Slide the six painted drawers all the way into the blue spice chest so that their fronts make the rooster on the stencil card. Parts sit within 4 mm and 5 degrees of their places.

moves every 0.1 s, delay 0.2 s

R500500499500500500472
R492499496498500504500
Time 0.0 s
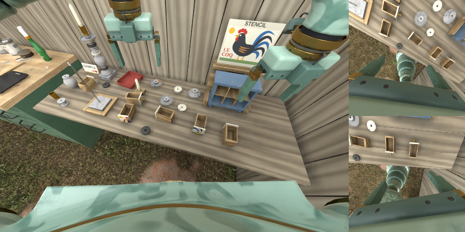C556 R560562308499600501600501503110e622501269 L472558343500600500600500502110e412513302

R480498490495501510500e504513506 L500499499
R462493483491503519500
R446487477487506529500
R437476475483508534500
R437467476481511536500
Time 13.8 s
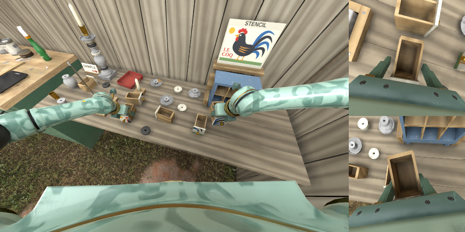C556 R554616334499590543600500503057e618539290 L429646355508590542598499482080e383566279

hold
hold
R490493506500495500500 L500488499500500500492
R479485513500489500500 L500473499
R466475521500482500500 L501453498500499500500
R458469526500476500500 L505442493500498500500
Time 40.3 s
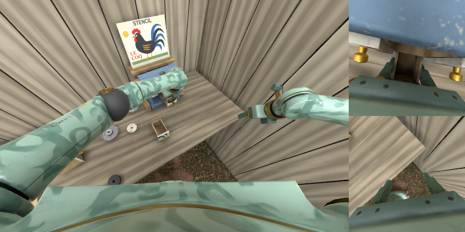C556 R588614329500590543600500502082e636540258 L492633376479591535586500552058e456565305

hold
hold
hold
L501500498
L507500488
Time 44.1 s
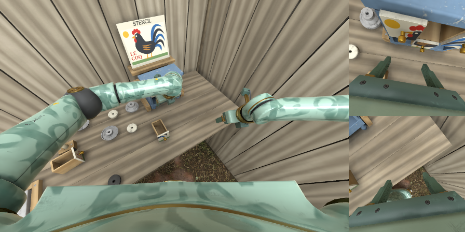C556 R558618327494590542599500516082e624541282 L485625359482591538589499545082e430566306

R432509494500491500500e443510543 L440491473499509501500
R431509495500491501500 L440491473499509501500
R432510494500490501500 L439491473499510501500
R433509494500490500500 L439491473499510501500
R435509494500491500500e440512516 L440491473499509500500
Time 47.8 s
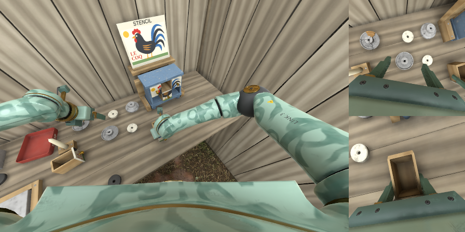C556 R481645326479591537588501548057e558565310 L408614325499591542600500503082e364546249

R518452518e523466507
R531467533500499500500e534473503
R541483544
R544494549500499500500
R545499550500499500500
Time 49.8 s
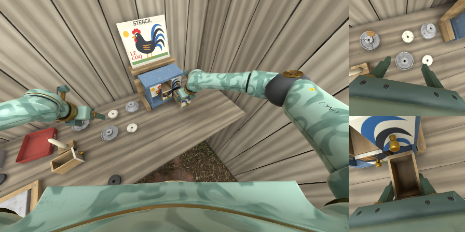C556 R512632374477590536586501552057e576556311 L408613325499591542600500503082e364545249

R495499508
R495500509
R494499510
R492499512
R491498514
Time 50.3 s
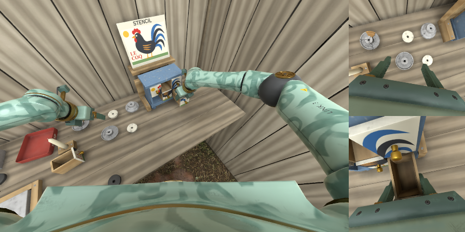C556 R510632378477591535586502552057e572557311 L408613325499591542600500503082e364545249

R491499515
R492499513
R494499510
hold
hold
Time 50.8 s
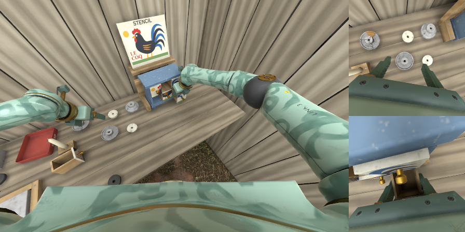C556 R505632384477591535586502552057e561559312 L408613325498591542600500503082e364545249

hold
R500499500500500500521
hold
hold
hold
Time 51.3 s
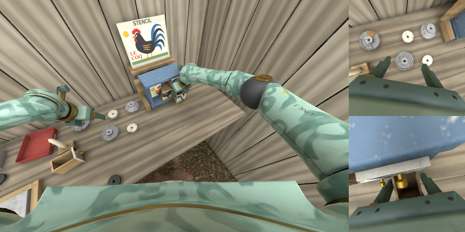C556 R505632385477591535586502552078e559559311 L408613325499591542600500503082e364546249

R502500498
R508500488e519493502
R515501477
R519501470
R519502469500500500500
R513501479
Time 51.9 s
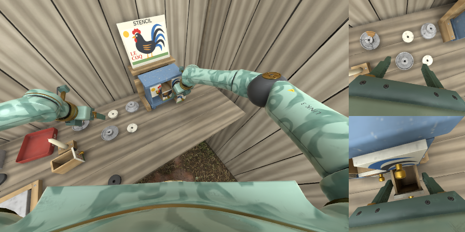C556 R508632381477591535586501552078e566557312 L408614325499591542600500503082e364546249

R506501489500500500462
hold
hold
hold
R500499500
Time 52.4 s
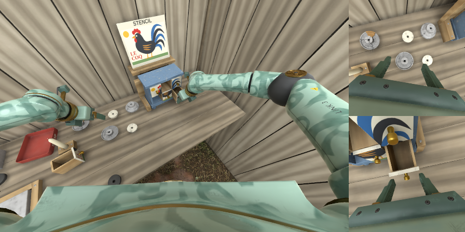C556 R513633372477590536586501551048e577555311 L408614325499591542600500503082e364546249

R497499505
R493499510
R490499516
R488499521
R487499522
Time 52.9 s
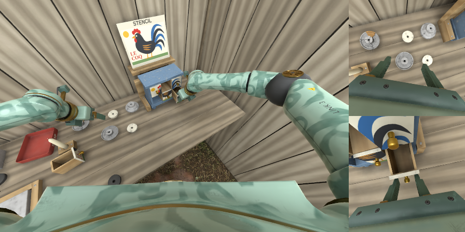C556 R512633374477591536586501552040e575556311 L408614325498591542600500503082e363546249

R487499521
R490499517
R492499512
R495499508
R497499505
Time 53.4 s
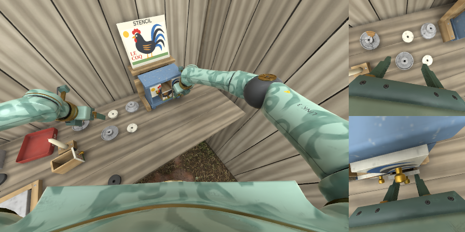C556 R506633384477591535586501552040e561559312 L408614325498591542600500503082e364546249

hold
hold
hold
R505495491 L499488498
R511490478501498500540e540484505 L497475496
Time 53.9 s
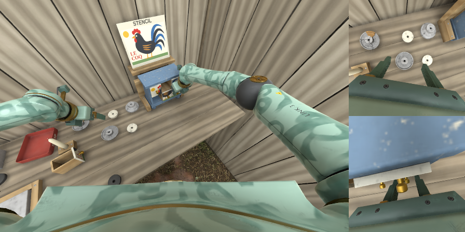C556 R504633387477591535586501551040e556560311 L408614325498591542600500503082e363546249

R511486462500491500540 L494458493
R503486451499482500521 L493447490
R485491452499470500500 L492446490
R469498458499462499500 L493454492500501500500
R460502463499458499500 L494465495
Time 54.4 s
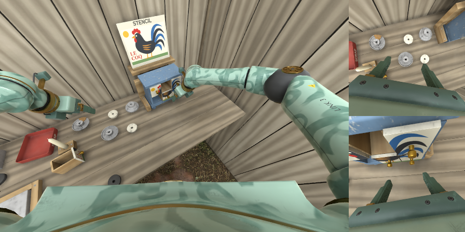C556 R506627371472590532576500566082e573553312 L405595322498591542600500503082e362541243

R459502464500457500500 L495475497500500500500
R460502464500457500500 L498486498
R463501465500459500500e473509500 L500495498
R467501469500463500500e470507500
R472501474500468500500
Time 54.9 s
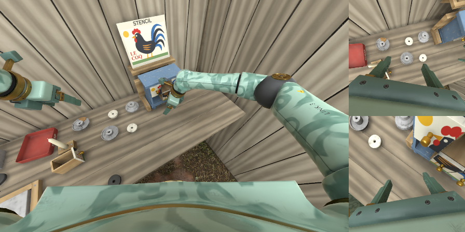C556 R487628352458591505511500599082e569558311 L403581320499591542600501502082e362537238

R479500480500476500500
R486500486500483500500
R493500493500491500500
hold
hold
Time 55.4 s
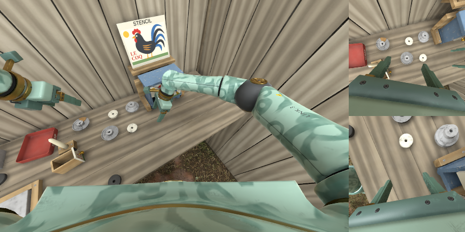C556 R475628341460591486466499594082e556562311 L403582320499591542600500502082e362537238

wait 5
B500501501
B498505503
B496510506
B494516510
B492521514
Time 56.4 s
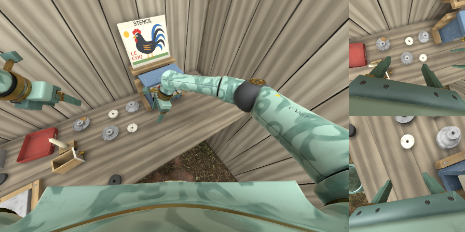C556 R475629341461591486465500594082e555562310 L403582320498591542600501502082e361537238

B490525518
B488529520
B487533522
B486537524
B485539527
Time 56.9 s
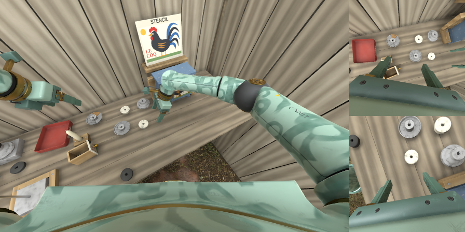C556 R475629341461591486465500594082e555562310 L403582320499591542600501502082e362537238

B484541528
B483542528
B483543528
B483542529
B483541528
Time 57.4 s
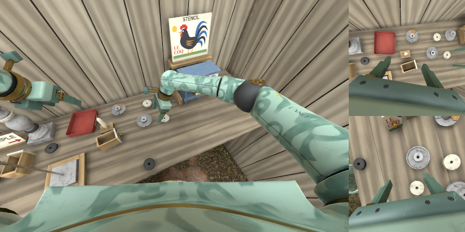C556 R475629341461591486465500594082e555562310 L403582320499591542600500502082e362537238

R501500500 B484540527
B485538525
B487534523
B488530521
B490526518
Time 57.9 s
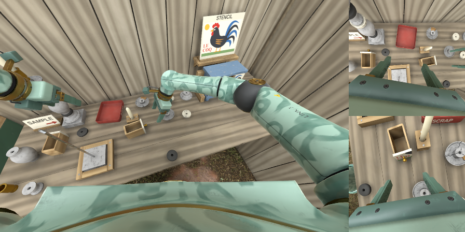C556 R475629341461591486465500594082e555562311 L404582320499591542600500502082e362537238

B491522515
B493517511
B496512508
B498506504
hold
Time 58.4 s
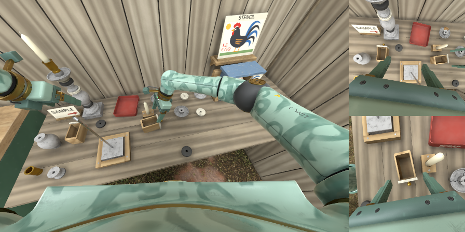C556 R475629341461591486465500594082e556562311 L404582320499591542600500502082e362537238

hold
hold
hold
R499502499
R497512498
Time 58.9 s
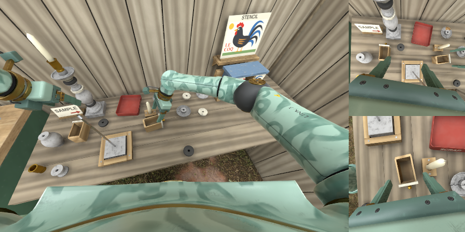C556 R475629341461591486465500594082e555562311 L403582320499591542600501502082e361537238

R494523496499501501500
R491532495
R491535495
R493530496
R496521498501500501470
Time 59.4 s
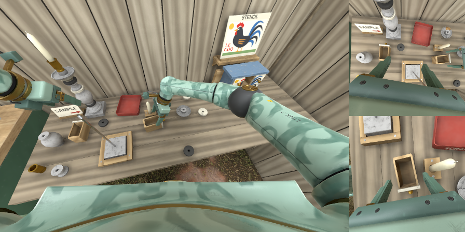C556 R473637340460590485466500594082e551567308 L403582320499591542600500502082e362537238

R498510499
R499502500500500500500
hold
hold
R500500500500500500492
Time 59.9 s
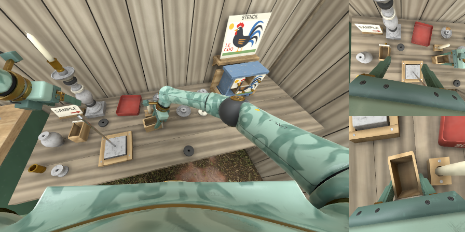C556 R471647339459590485466500594057e546573305 L403582320499591542600500502082e362537238

hold
hold
hold
R501488499 L498504501499508500500
R501475499 L495509502498516500500
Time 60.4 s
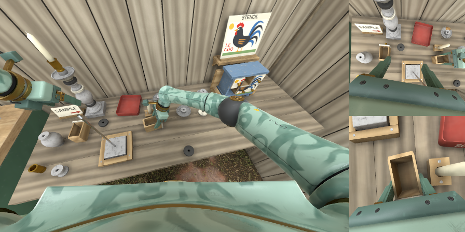C556 R471647339459590485466500594057e546573305 L403582320499591542600500502082e362537238

R501458500500501500500e518475514 L491514502496526501500
R504448499500503500500 L489517503495532501500
R519451499500513500500 L488520503495537502500
R536462498500524500500 L487521503495540503500
R550478496499533501500 L486521503495541504500
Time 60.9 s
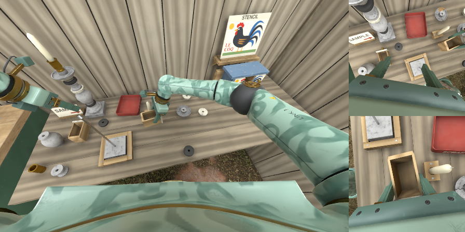C556 R472629339459590487469499595057e553564310 L400588322513593534593500464082e362537237

R556489495499537501500 L486521503496541504500
R558495495499539500500 L485522503497541505500
R558496496499539500500 L483522503497541506500
R559496496500539500500 L482521504498540506500
R560496496500539500500 L483521504499540506500
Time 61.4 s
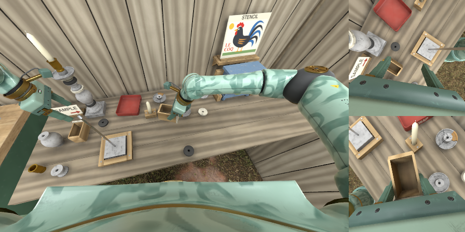C556 R498620338459590513530499595057e584552310 L392600323524596513545500411082e362541245

R560496495500540500500 L483521504500541507500
R561496495500540500500 L482521504501541507500e506508519
R560496495500539499500 L481521505501540506500e506507517
R558497495499538499500 L481521506502540506500
R552497495499534500500 L481521506503540506500
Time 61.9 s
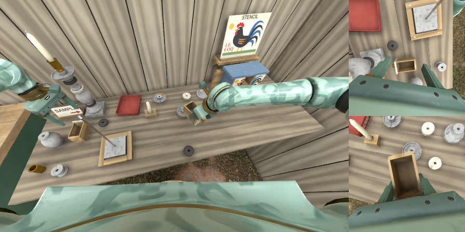C556 R529618336476590537584500554057e607549299 L383611326517598496474500403082e365546256

R544497495500528500500 L481521507504540505500
R534498496500521499500 L482520507505540504500
R524499497500515499500 L482520507505539504500
R513499499500508499500 L485517507505534503500
R504500499500503500500 L488515506504528502500
